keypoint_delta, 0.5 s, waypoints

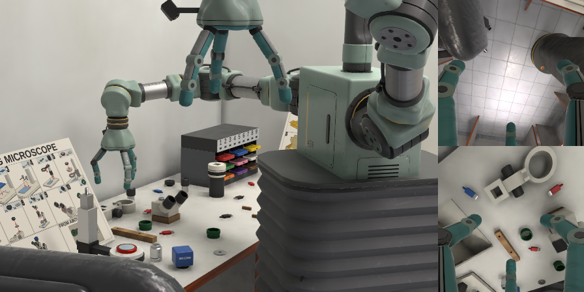R -275 505 1899, 0 100 0, 100 0 0, 98, tips 0 -58 147, 49 28 147, -49 29 147. L 16 132 997, 1 100 0, -25 0 97, 142, tips 0 82 147, 71 -41 147, -71 -41 147. Base. Camera 638, 0 21 98, 100 -2 0

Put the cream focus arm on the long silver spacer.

R462551567493499502502501502t500500500i501501500m500500500 L500500500 B500500500
